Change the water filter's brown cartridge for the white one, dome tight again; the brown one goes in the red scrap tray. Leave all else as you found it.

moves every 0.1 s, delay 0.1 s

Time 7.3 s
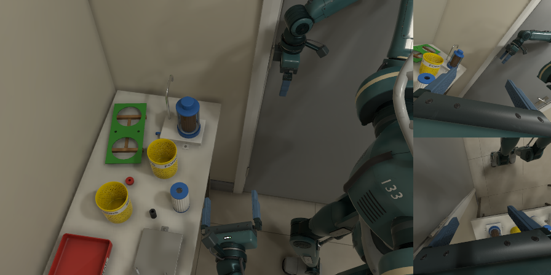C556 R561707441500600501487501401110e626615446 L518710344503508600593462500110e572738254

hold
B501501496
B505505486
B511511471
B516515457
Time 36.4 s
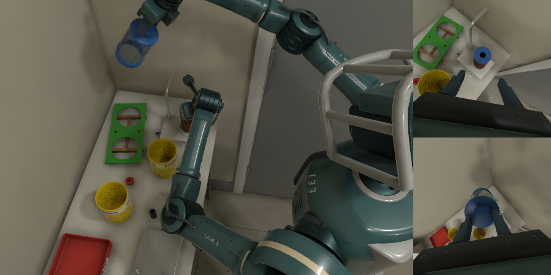C556 R462665446453585523557510582042e557645420 L494734426484586549595500531074e488708330

hold
R501500500
hold
L499501501
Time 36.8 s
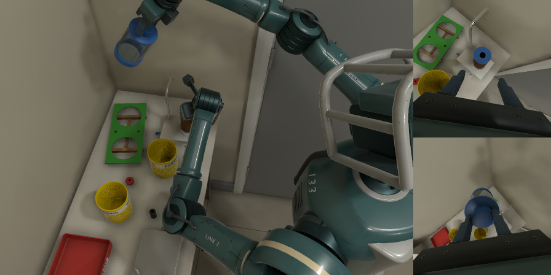C556 R462665446453585523557510581042e557645420 L494734426484586549595500531074e489708330

R500499500 L496506508
L493512517
L489519526
L488524530
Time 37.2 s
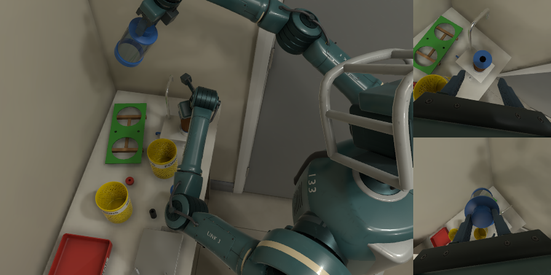C556 R462665446453585523557510581042e557645420 L491739433484586548595500532074e492707334

L489526527501500501500
L492525521
L494526516e512495513
L495526513e511494512
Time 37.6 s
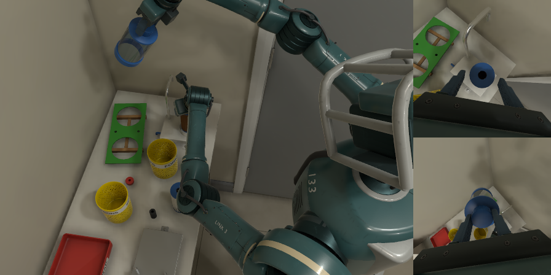C556 R462665446453585523557510581042e557645419 L487750443484586549595500532074e499705341

L496523511
L498517508
L499509504
hold
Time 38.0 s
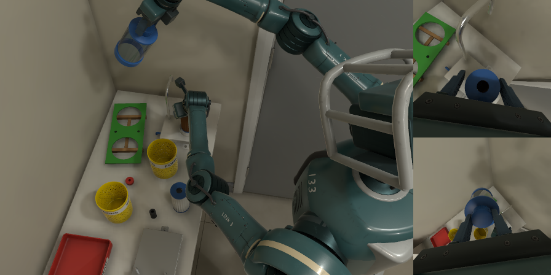C556 R462665446453585523557510581042e557645419 L486758446483586549595500532074e504703345

hold
hold
L500500500500500500475
hold
hold
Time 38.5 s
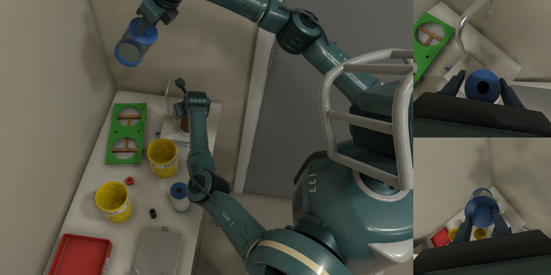C556 R462665446453585523557510581042e557645419 L486758446483585549595500532066e504703345

hold
hold
hold
L501498500500500500492
L501488500
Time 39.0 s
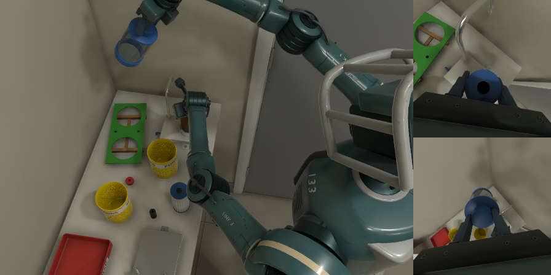C556 R462665446453585523557510581042e557645419 L486758446483586549595500532056e504703345

L500476500
L500464500
L499458498
L495454492500498500500
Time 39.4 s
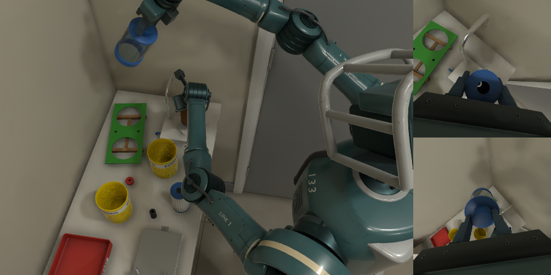C556 R462665447453585523557510581042e557645419 L486744446483585549595500532056e499699345

L489457483500496500500
L480471470500493499500
L473487460500491499500
L469498455500490500500
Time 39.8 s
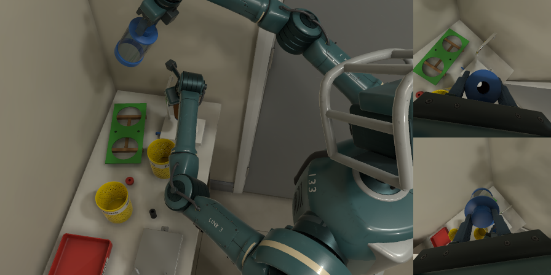C556 R462665446453585523557510581042e557645420 L476731432478585547591500542056e488698335

L468500454500489500500e476515462
L469501454500489500500
L469501454500490500500
L469501454499490499500
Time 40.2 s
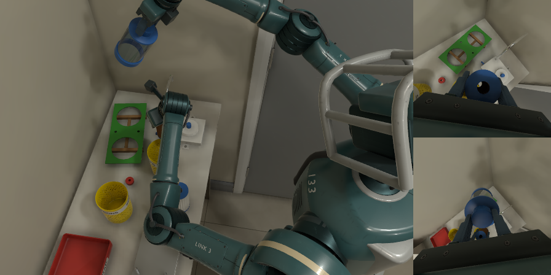C556 R462665447453585523557510581042e557645419 L464730414472585544584500554056e478703318

L469502454499489499500
L469501454500489500500
L470501454500489500500
L470500454500489500500
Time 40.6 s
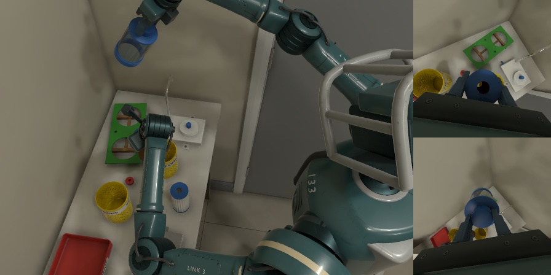C556 R462665446453585523557510581042e557645419 L450731391465585538573499569056e472705301

L470500454500490500500
L469500454500490500500
L470500454500489500500
L470500454500489500500
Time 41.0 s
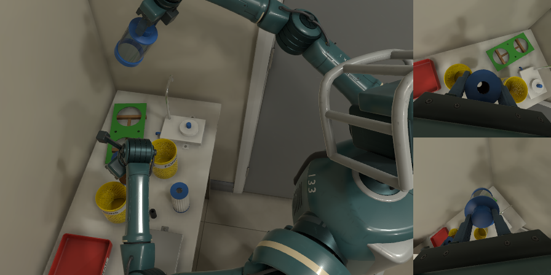C556 R462665446453585523557510581042e557645419 L438731373460585533562499578056e470704284

L471501455500490499500
L470500454500490500500
L470500453499489500500
L470500454499489500500
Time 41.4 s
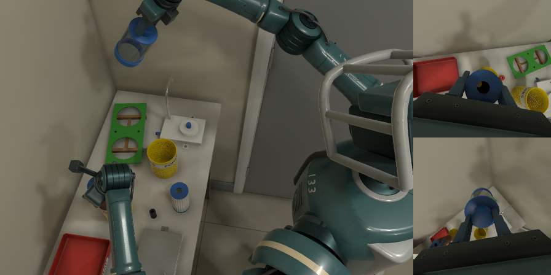C556 R462665446453585523557510581042e557645419 L425731353455586526549499587056e471702270

L470500454500489500500
L471499454500490500500
L471501454500490500500
L472505457500490500500
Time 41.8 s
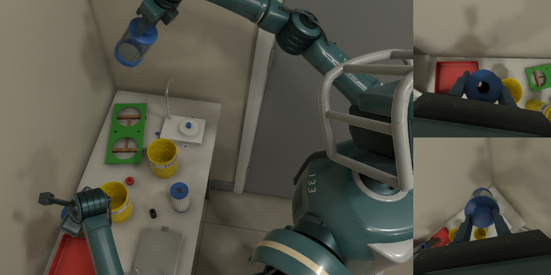C556 R462665446453585523557510581042e557645419 L410731330451586518533499594056e473698258

L476510461500491500500
L485515475500494500500
L494519489
L498513497
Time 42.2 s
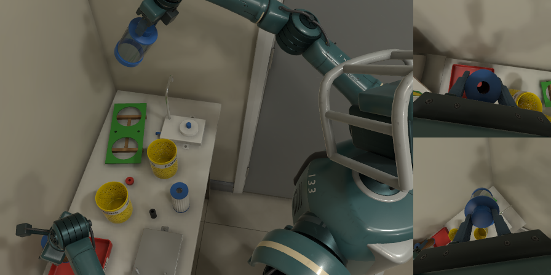C556 R462665446453585523557510581042e557645419 L405737321451586514526499597056e475698253

hold
hold
L501499501
hold
hold
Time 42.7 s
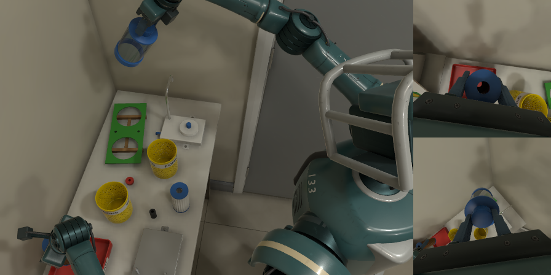C556 R462665446453585523557510581042e557645419 L405739321450586514526499597056e475698253

hold
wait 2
L500512501
L500526501
L501539500500499500500
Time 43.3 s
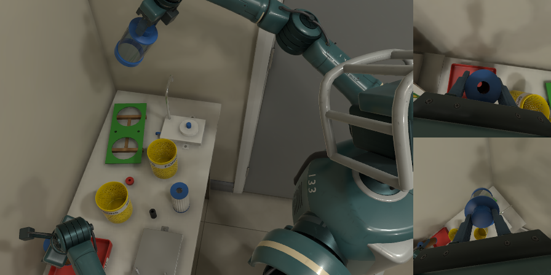C556 R462665446453585523557510581042e557645419 L405744321451586514526499596056e476700253

L500544500
L501542500
L500534500
L500525500
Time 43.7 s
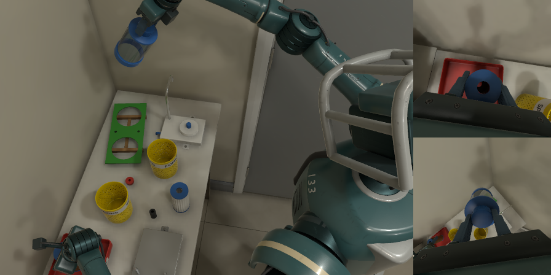C556 R462665446453585523557510581042e557645419 L405762321450586514526499597056e477706255

L500517500
L501509500
L501505499500500500520
hold
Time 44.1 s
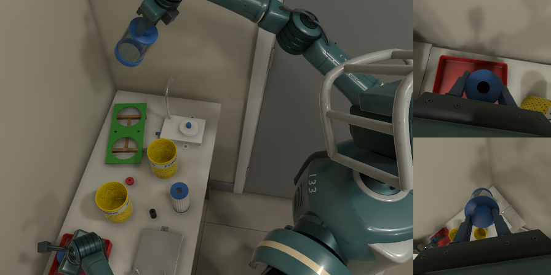C556 R463664446453585523557510581042e557645419 L405766321450585514526500597059e478708256

L500504500
hold
hold
hold
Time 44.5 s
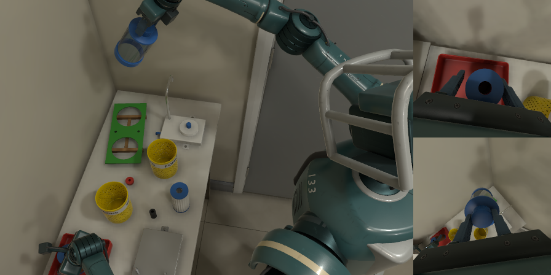C556 R462665446453585523557510581042e557645419 L405767321450586514526499597076e478708256

hold
hold
hold
L500499499
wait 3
L507489498
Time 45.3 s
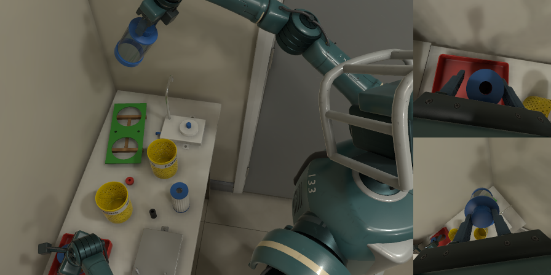C556 R462665446453585523557510581042e557645419 L405767321450586514526499597076e478708256

L514476496
L520466496500501500500
L524462500500502500500
L527467515500506499500
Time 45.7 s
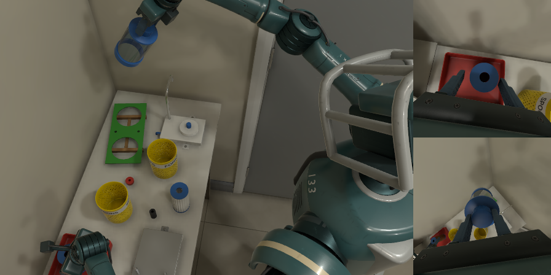C556 R462665446453585523557510581042e557645419 L413753320450585515527499596076e479702249

L528477531500511499500
L526487542499514500500
L525493546499515500500
L529495545500515500500
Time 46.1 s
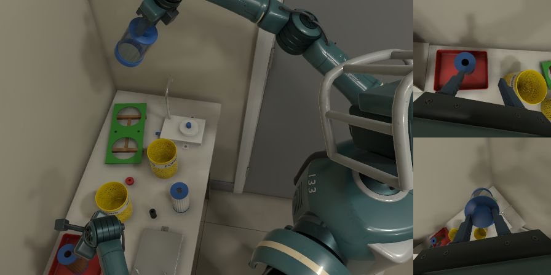C556 R462665446453585523557510581042e557645419 L423747334454586522542500591076e477704255

L535496539500515500500
L542497530500514500500
L546497521500512500500
L549498513500511500500
